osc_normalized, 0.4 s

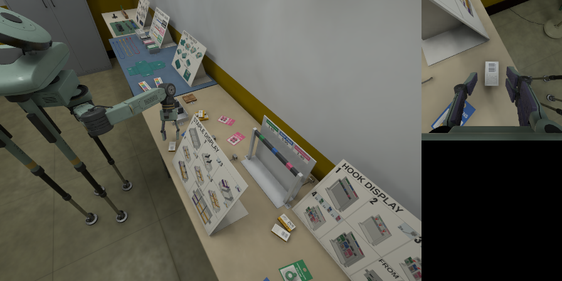R 671 -156 68, -5 -50 -87, -100 9 0, 58. Base. Camera 799 -942 847, 8 68 -73, 99 -13 -2

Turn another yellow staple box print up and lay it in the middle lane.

[0.000, 0.000, -0.217, -0.001, 0.003, -0.011, 0.03, 0.000, 0.000, 0.000]
